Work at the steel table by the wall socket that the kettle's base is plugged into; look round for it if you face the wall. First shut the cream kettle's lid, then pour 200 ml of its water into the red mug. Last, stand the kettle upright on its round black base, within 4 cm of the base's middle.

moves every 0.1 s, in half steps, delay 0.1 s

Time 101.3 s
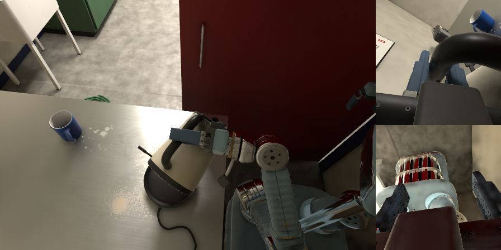C557 R685698392500600500599500486094e691666317 L493626318403504522512593535027e571684259

hold
hold
hold
hold
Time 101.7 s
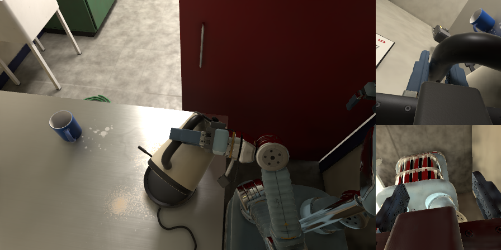C557 R685698392500600500599500486094e691666317 L493626318403504522512593535027e571684259

hold
hold
hold
hold
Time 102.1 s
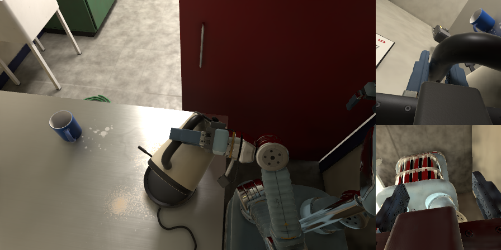C557 R685698392500600500599500486094e691666317 L493626318403504522512593535027e571684259

hold
hold
hold
hold
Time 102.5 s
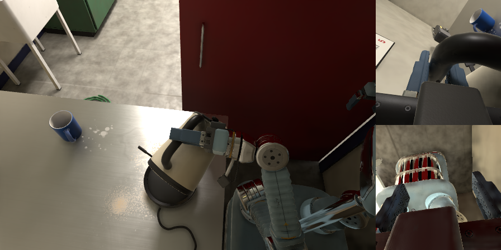C557 R685698392500600500599500486094e691666317 L493626318403504522512593535027e571684259

hold
hold
hold
hold
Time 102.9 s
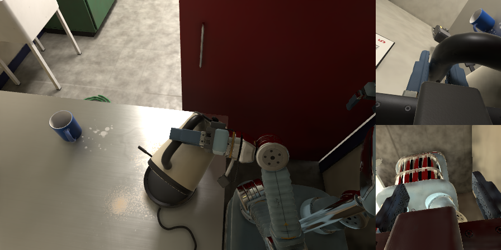C557 R685698392500600500599500486094e691666317 L493626318403504522512593535027e571684259

hold
hold
hold
hold
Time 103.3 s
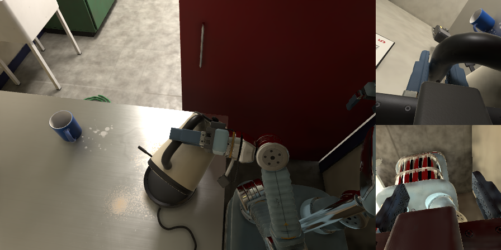C557 R685698392500600500599500486094e691666317 L493626318403504522512593535027e571684259

hold
hold
hold
hold
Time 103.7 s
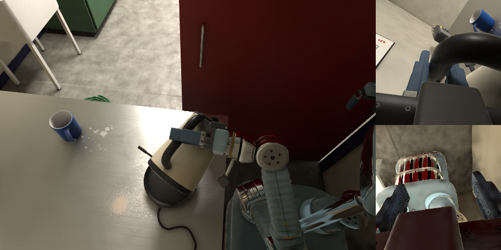C557 R685698392500600500599500486094e691666317 L493626318403504522512593535027e571684259

hold
hold
hold
hold
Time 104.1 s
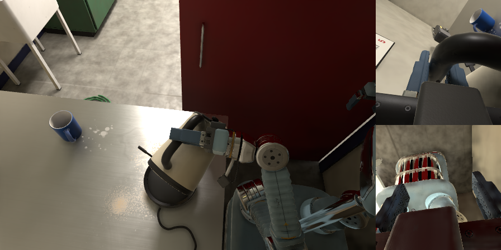C557 R685698392500600500599500486094e691666317 L493626318403504522512593535027e571684259

hold
hold
hold
hold
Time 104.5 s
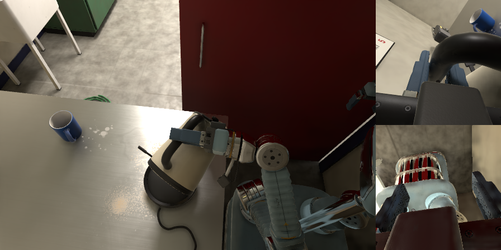C557 R685698392500600500599500486094e691666317 L493626318403504522512593535027e571684259

hold
hold
hold
hold
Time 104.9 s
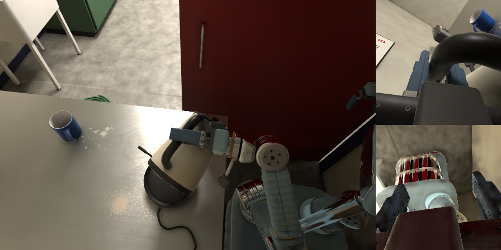C557 R685698392500600500599500486094e691666317 L493626318403504522512593535027e571684259

hold
hold
hold
hold
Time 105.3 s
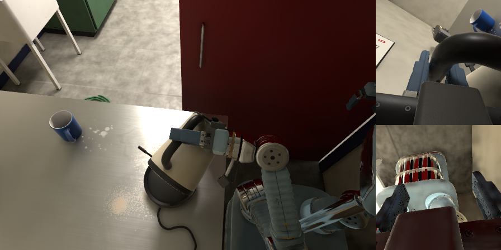C557 R685698392500600500599500486094e691666317 L493626318403504522512593535027e571684259

hold
hold
hold
hold
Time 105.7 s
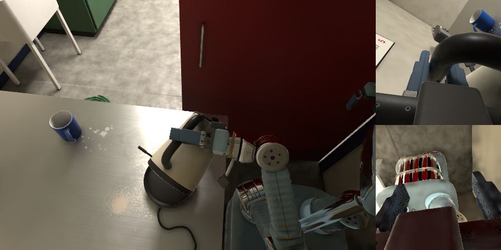C557 R685698392500600500599500486094e691666317 L493626318403504522512593535027e571684259

hold
hold
hold
hold
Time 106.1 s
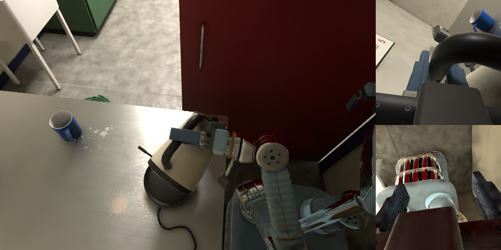C557 R685698392500600500599500486094e691666317 L493626318403504522512593535027e571684259

hold
hold
hold
hold
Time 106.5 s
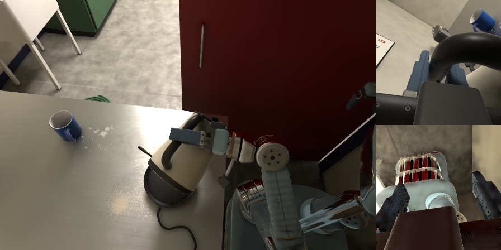C557 R685698392500600500599500486094e691666317 L493626318403504522512593535027e571684259

hold
hold
hold
hold
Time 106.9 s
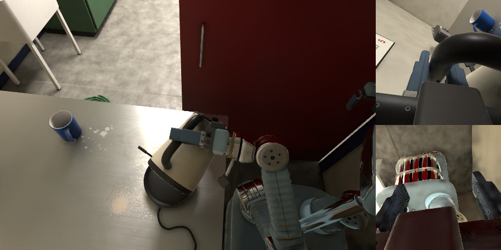C557 R685698392500600500599500486094e691666317 L493626318403504522512593535027e571684259

hold
hold
hold
hold
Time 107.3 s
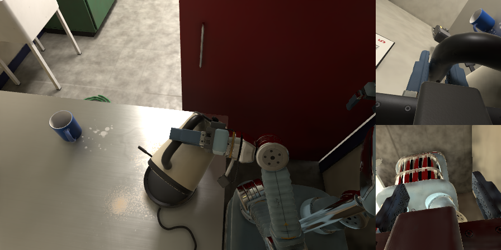C557 R685698392500600500599500486094e691666317 L493626318403504522512593535027e571684259

hold
hold
hold
hold
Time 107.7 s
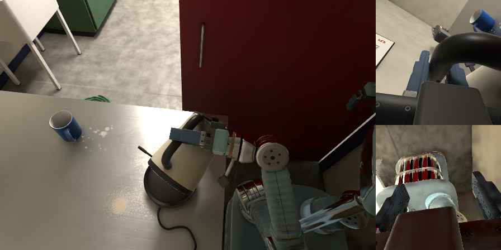C557 R685698392500600500599500486094e691666317 L493626318403504522512593535027e571684259

hold
hold
hold
hold
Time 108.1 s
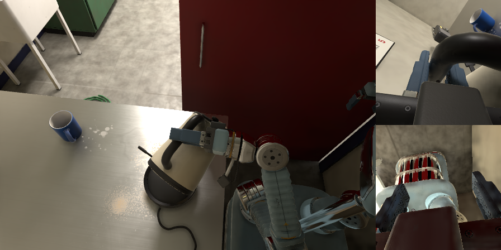C557 R685698392500600500599500486094e691666317 L493626318403504522512593535027e571684259

hold
hold
hold
hold
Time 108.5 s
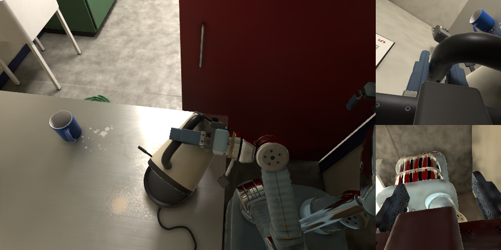C557 R685698392500600500599500486094e691666317 L493626318403504522512593535027e571684259

hold
hold
hold
hold
